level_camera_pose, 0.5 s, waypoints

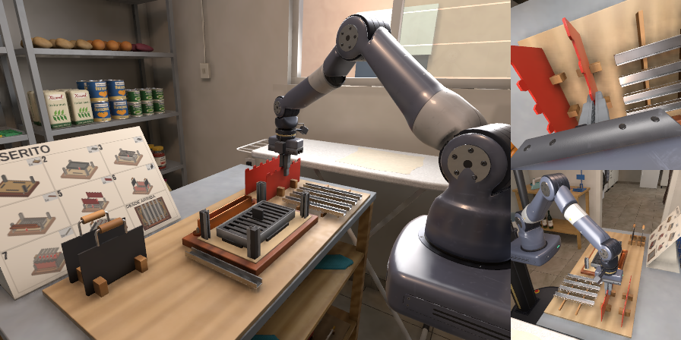R 97 344 1017, -1 100 1, 81 1 -58, 3. Base. Camera 427, 0 31 95, 100 1 0
R524586504499600501581501442003 B500500500

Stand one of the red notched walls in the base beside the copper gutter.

R524571503498600501581502442000
